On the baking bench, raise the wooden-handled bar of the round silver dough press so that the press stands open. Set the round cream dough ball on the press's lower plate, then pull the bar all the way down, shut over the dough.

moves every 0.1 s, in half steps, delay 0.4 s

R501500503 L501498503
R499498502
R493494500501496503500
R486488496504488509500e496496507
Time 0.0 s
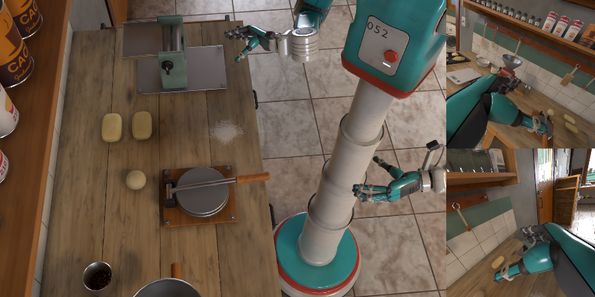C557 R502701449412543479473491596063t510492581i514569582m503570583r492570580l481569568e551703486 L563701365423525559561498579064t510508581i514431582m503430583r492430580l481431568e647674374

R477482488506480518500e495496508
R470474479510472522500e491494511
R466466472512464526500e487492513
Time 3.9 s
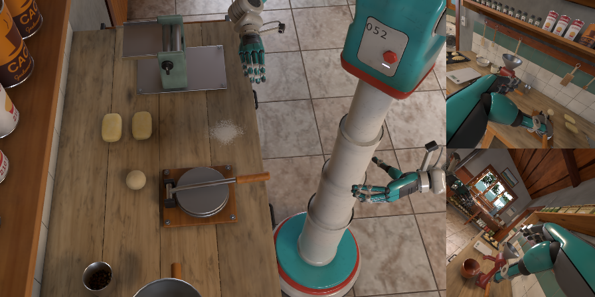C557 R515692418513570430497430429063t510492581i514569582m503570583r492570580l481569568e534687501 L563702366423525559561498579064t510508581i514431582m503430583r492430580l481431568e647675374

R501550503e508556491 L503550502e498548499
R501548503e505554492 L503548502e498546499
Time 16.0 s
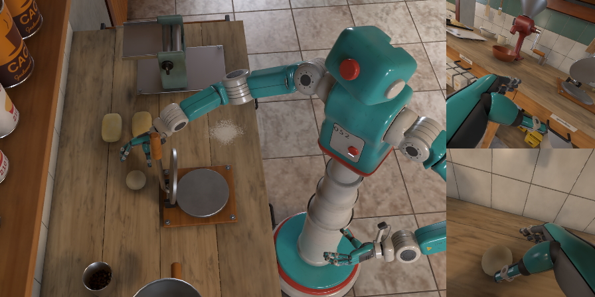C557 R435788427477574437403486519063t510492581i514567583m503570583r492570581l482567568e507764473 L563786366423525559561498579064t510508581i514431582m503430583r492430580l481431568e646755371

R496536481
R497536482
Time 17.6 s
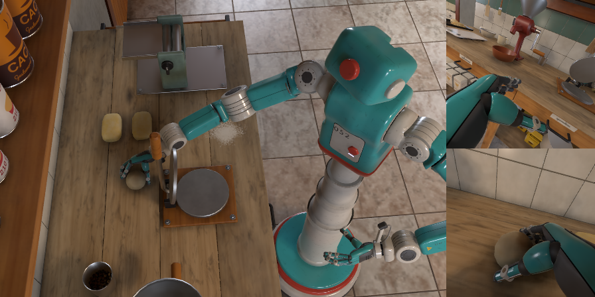C557 R433801421476574437403485519063t510492581i514567583m503570583r492570581l482567569e507767461 L563786366423525559561498579064t510508581i514431582m503430583r492430580l481431568e646755371

Rm500495500r500496500l499499499
Rm500495500r500496500l499500499
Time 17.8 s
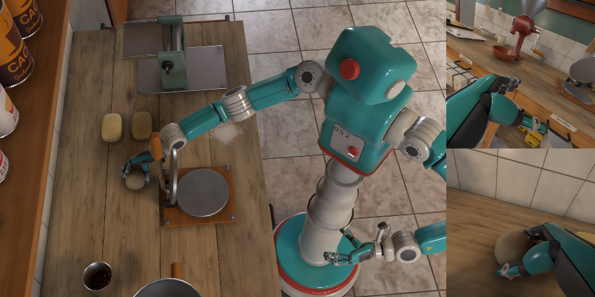C557 R433801421476574437403485519056t510498582i513563584m503565583r492565581l482560571e507767461 L563786366423525559561498579064t510508581i514431582m503430583r492430580l481431568e646755371

Rt500507501i500499500m500499500r500498500l499507498
Rt500513501i500496501m500499500
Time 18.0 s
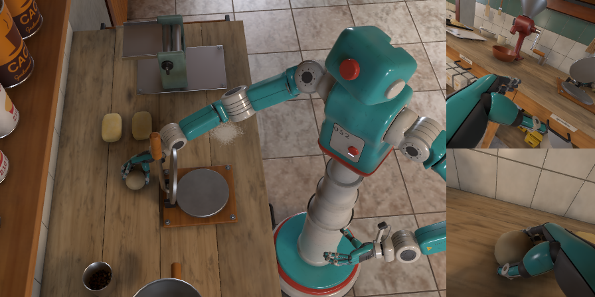C557 R433801421476574437403485519053t510499582i513562584m503562583r492563581l483556573e507767461 L563786366423525559561498579064t510508581i514431582m503430583r492430580l481431568e646755371

hold
R503496502t500508500m500497500
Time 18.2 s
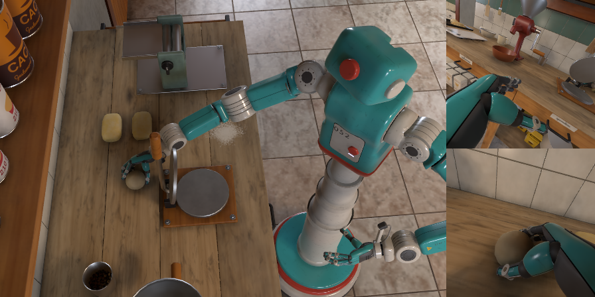C557 R433801421476574437403485519054t510498582i513564584m503561583r492561580l482554573e507767461 L563786366423525559561498579064t510508581i514431582m503430583r492430580l481431568e646755371

R505482503498500499500t500505500m500495500
R509464508m500493500
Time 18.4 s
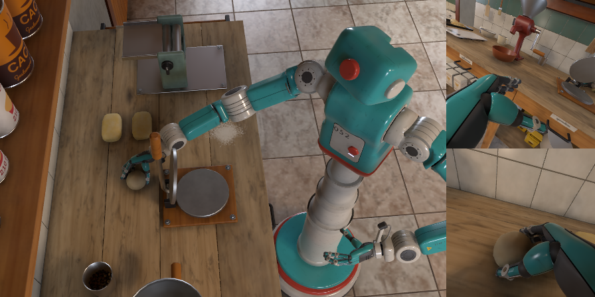C557 R433801421476574437403485519056t510497582i514567583m503558583r492559580l482553574e507767461 L563786366423525559561498579064t510508581i514431582m503430583r492430580l481431568e646755371

R519450519498498499500
R526444530i500499500m500495500
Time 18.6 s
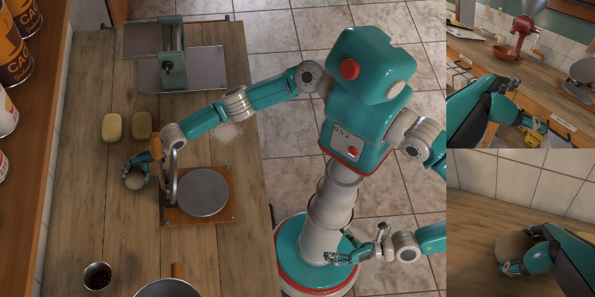C557 R433801421476574437403485519050t510503583i513564584m503562583r492559580l482558572e507767461 L563786366423525559561498579064t510508581i514431582m503430583r492430580l481431568e646755371

R532448539498498499500
R533458537498498499500
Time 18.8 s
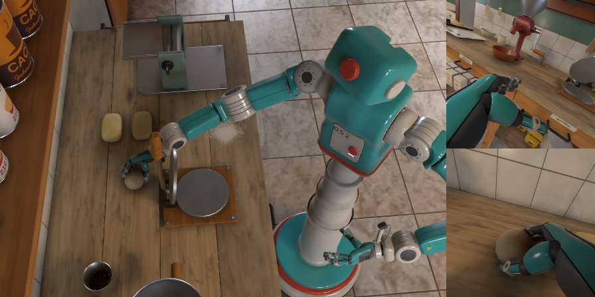C557 R433800421476573436403486519050t510503583i513564584m503562583r492559580l482558572e507767462 L563786365423525559561498579064t510508581i514431582m503430583r492430580l481431568e646755371

R523476524
Rm501495499
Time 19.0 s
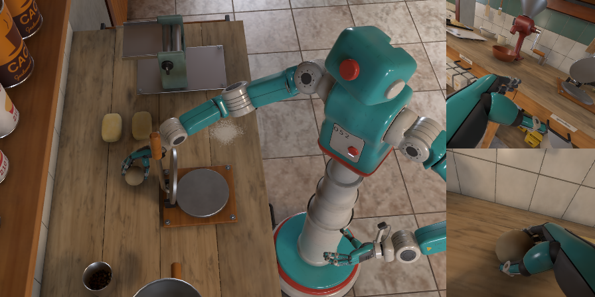C557 R434796422477573436403486519049t510503583i513563584m503561583r492559580l482559572e507767467 L563786365423525559561498579064t510508581i514431582m503430583r492430580l481431568e646755371

Ri500499500
R503498499t499505500r500499500
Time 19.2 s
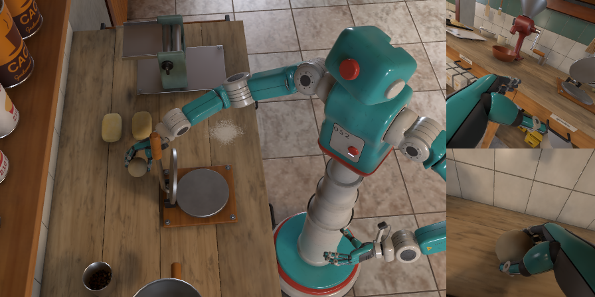C557 R436791425477573436403486519049t510503583i513562584m502561583r492559580l482559572e509766474 L563786366423525559561498579064t510508581i514431582m503430583r492430580l481431568e646755371

Rm500495500l501500500
R510492511
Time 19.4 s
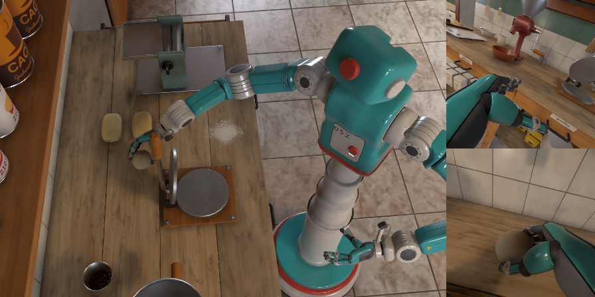C557 R440787429478573435403487518048t510503583i513562584m502561583r492559580l482559572e510765479 L563786366423525559561498579064t510508581i514431582m503430583r492430580l481431568e646755371

R521484527498500499500e506480536
R535476543498500496500l499500500e513466558
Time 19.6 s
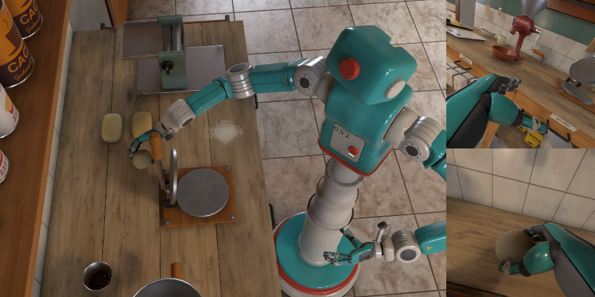C557 R440787429478573435403487518048t510503583i513562584m503560583r492559580l482559572e510765479 L563786366423525559561498579064t510508581i514431582m503430583r492430580l481431568e646755371

R545472552498498496500t500505500l499500500e524464564
R554470557498496496500e540488560
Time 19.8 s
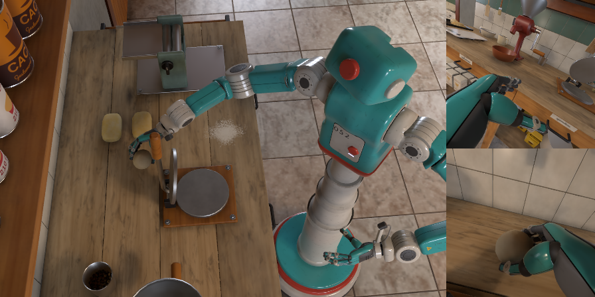C557 R440787429478573435403487518047t510503583i513561584m503560582r492558580l482559572e510765479 L563786366423525559561498579064t510508581i514431582m503430583r492430580l481431568e646755371

R559470568496498495500e557512556
R565468578495498497500t500505500e569522552
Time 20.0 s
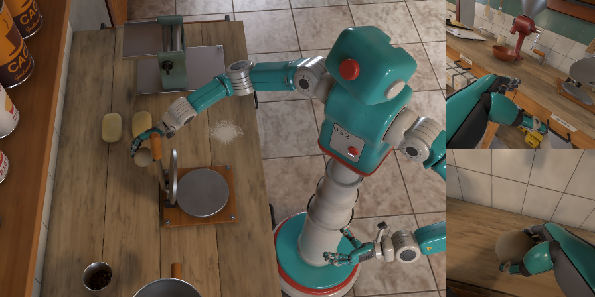C557 R441785431478573435403487518047t509504583i513561584m503560583r492558580l483559572e510763483 L563786365423525559561498579064t510508581i514431582m503430583r492430580l481431568e646755371

R568468580497498498500
R578472567498498496500
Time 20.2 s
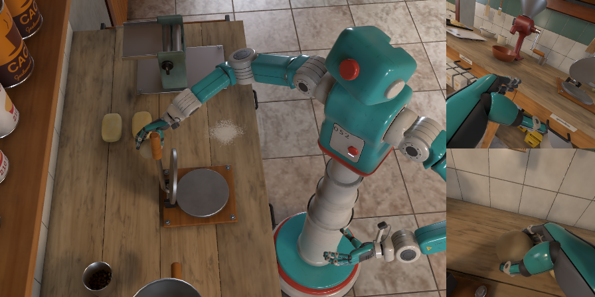C557 R445782437479572434402489518047t509504583i513561584m503560583r492558580l482559572e513759490 L563786366423525559561498579064t510508581i514431582m503430583r492430580l481431568e646755371

R587476545498496496500
R583486502498494499500
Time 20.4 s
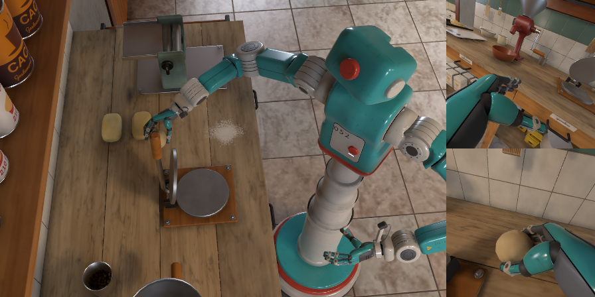C557 R451779443482572433402491517047t509504583i513561584m503560583r492558580l482558572e519760496 L563786366423525559561498579064t510508581i514431582m503430583r492430580l481431568e646755371

R566500451501492503500
R541512415502492504500
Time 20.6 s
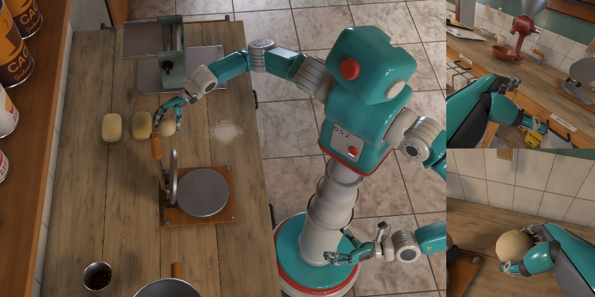C557 R458776451483571432402492516047t509504583i513561584m503560583r492558580l482558572e527763501 L563786366423525559561498579064t510508581i514431582m503430583r492430580l481431568e646755371

R523518399502494504500
R515522396504494505500
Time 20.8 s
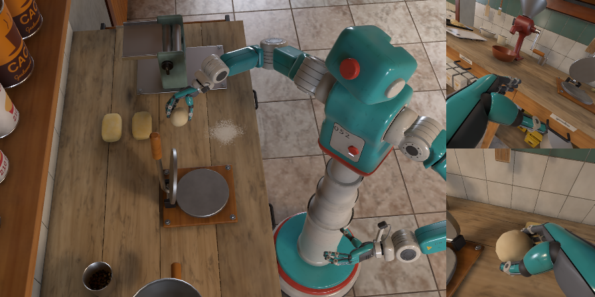C557 R467774456485571431401493515047t509504583i513561584m503560583r492558580l482558572e535765504 L563786366423525559561498579064t510508581i514431582m503430583r492430580l481431568e646755371

R513526400503494507500
R510530405503494507500
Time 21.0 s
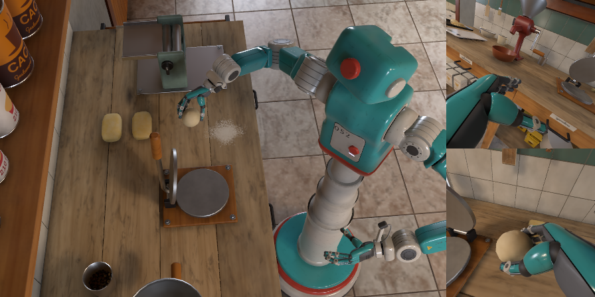C557 R475774452486571431401493513047t509504583i513561584m503560583r492558580l482558572e539767504 L563786366423525559561498579064t510508581i514431582m503430583r492430580l481431568e646755371

R510534412502496504500
R508538423503496502500t501505500
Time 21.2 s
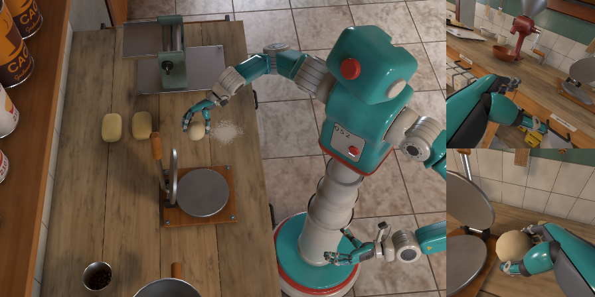C557 R477776442486571431401491510046t509504583i513561584m503560583r492558580l482558572e535769501 L563786366423525559561498579064t510508581i514431582m503430583r492430580l481431568e646755371

R509542437503496502500
R508542453501494503500i500499500
